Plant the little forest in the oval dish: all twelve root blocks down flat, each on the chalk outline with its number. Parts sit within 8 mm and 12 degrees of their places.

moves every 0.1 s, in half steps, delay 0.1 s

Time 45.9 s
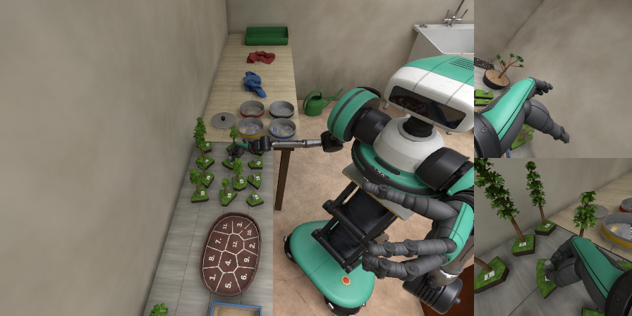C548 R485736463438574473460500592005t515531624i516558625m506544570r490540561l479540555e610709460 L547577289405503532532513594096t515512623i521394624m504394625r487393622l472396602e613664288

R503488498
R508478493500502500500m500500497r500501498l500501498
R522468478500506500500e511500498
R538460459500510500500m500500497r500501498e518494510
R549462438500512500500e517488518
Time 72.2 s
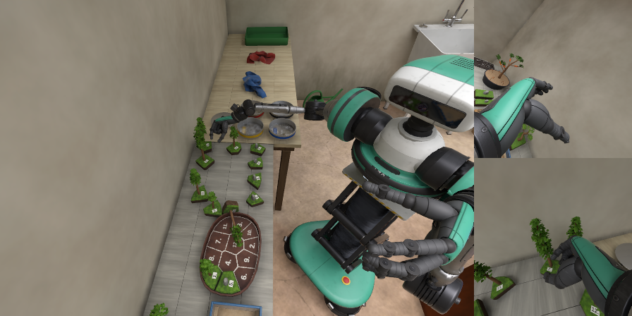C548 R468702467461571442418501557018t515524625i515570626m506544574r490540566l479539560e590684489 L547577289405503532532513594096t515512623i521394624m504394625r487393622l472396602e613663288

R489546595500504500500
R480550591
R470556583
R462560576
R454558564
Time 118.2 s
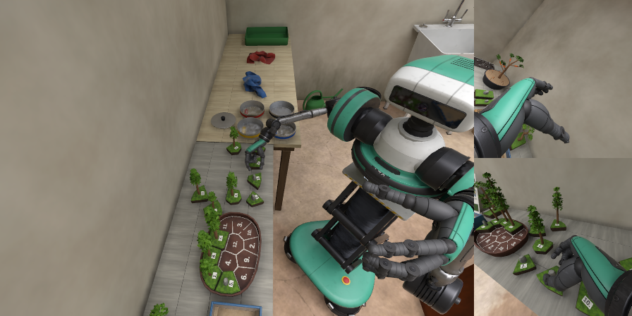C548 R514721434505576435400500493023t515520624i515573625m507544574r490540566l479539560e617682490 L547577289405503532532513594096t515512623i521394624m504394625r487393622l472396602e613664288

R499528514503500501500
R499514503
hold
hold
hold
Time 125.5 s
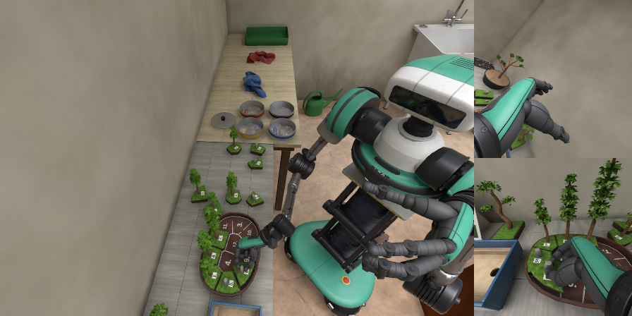C548 R496727322474577442407496536005t515532624i516559625m507545563r490543556l478541551e564705419 L547577289405503532532513594096t515512623i521394624m504394625r487393622l472396602e613664288

R500510500
R499510498
R500508496
R500506496
R500508496500502500500
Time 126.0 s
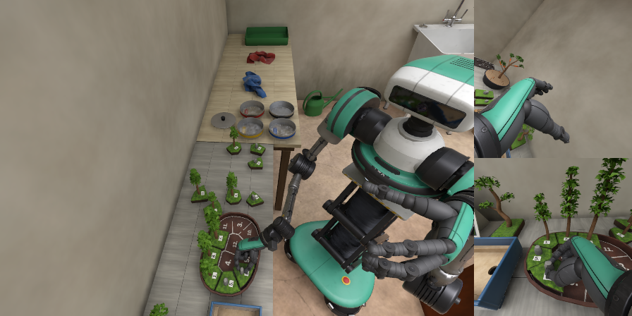C548 R496730321474577442407496536005t515532624i516559625m507545563r490543556l478541551e565705419 L547577289405503532532513594096t515512623i521394624m504394625r487393622l472396602e613664288

R500510496e490494499
R501508497e485492502
R500510500e487494505
R500508500e490496503
hold
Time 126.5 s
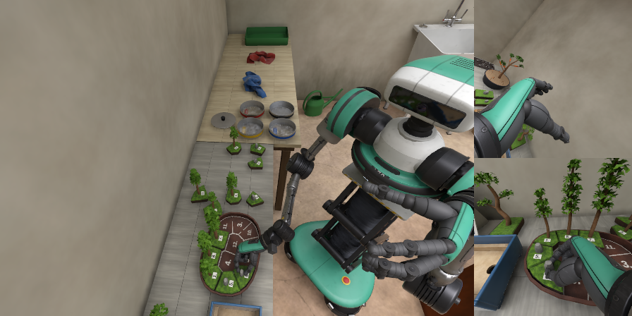C548 R496732320473577442407496537005t516532624i516560625m507545563r490543556l478541551e563704418 L547577289405503532532513594096t515512623i521394624m504394625r487393622l472396602e613664288

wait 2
Rt501509498i501492498
Rt500503499i500497499
R500500500t500499500i500501500
R501498502
R503490510500500496500t500498500i500502500
R506482518498500492500t500498500i500502500
R510472529497500495500t500495500i500506500m500500501r500499501l500500501
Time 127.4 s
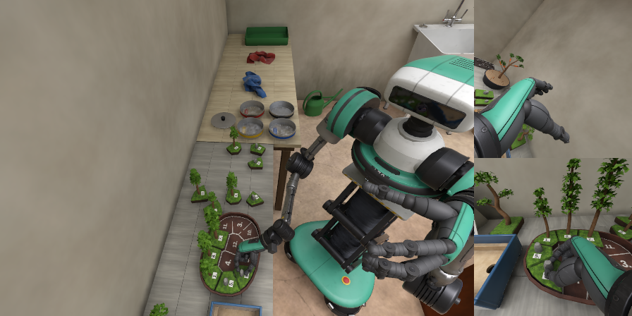C548 R496732320474577442407496537007t516531624i516562625m507545563r490543556l478541551e562704419 L547577289405503532532513594096t515512623i521394624m504394625r487393622l472396602e613664288

R515466540t499497500i499503500m500498504r500498503l500500503
R516470551499506498500t499496500i499505500m500499503r500496504l500499503
R514478559500512500500m499499507r500498506l501498505
R513488576498522501500l501499503e515508549
R511494593498530501500m500500503r500500503l500500503e519508556
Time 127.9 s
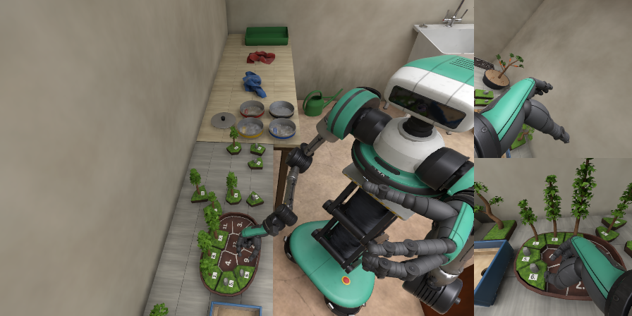C548 R499725331475577441408500540015t516526624i515567625m507544566r490540560l478541554e564706429 L547577289405503532532513594096t515512623i521394624m504394625r487393622l472396602e613664288

R512498602500532500500m500500502r500500502l500500502
R510500603500534500500m500500502r500500502
R510498603500534500500r500500502
R510498603500534500500m500500502r500500502l501500501
R510498603500534500500e526496552
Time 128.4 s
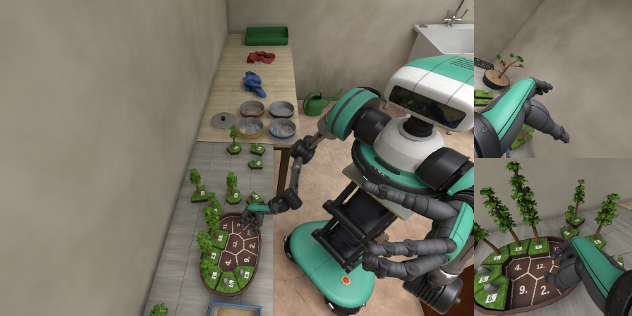C548 R502723360458576451424500565016t515525624i515569625m506543572r490540565l478540558e571708444 L547577289405503532532513594096t515512623i521394624m504394625r487393622l472396602e613664288

R510500603500534500500m500501502e524494553
R506504604501530502500l500499501e525490555
R499510603501526502500e528488558
R486516601500520500500e527478565
R479522598e526468571
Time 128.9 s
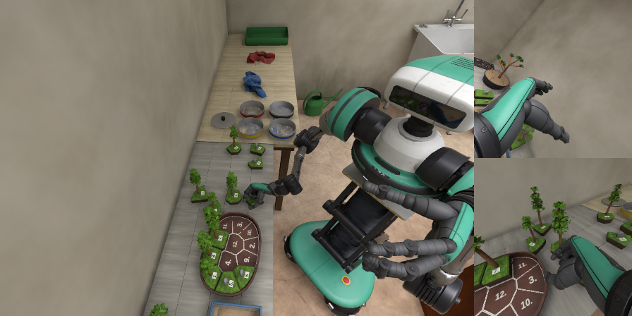C548 R504723386446576463443500582017t515525624i515569625m506543574r490540566l479539559e578705460 L547577289405503532532513594096t515512623i521394624m504394625r487393622l472396602e613664288

R476520589500498500500e521456578
R476516577500486500500
R476508565500476500500
R480500556501470502500
R483496542501470502500
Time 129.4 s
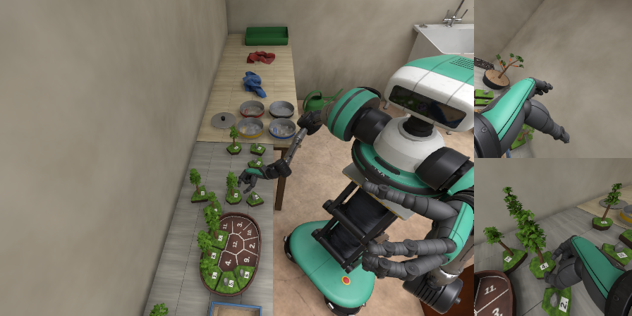C548 R498728411448575461440500580017t515525624i515569625m506544574r490540566l479539560e584693481 L547577289405503532532513594096t515512623i521394624m504394625r487393622l472396602e613664288

R484496528498474501500e505444544
R485498514498482501500
R488500503500490500500
R493500497
R497500499
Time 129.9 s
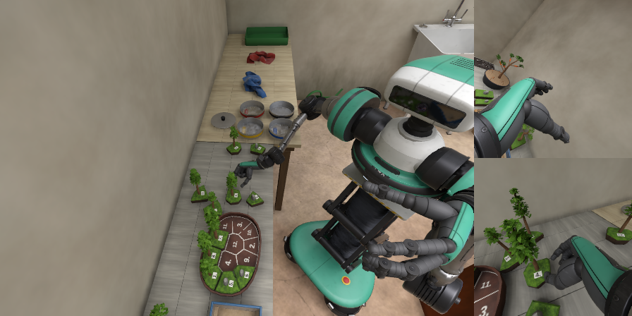C548 R494728417456575450425500566017t515525624i515569625m506544574r490540566l479539560e586680491 L547577289405503532532513594096t515512623i521394624m504394625r487393622l472396602e613664288

R500500500500500500500
hold
hold
Re517522490
Re536544479
Re543552470
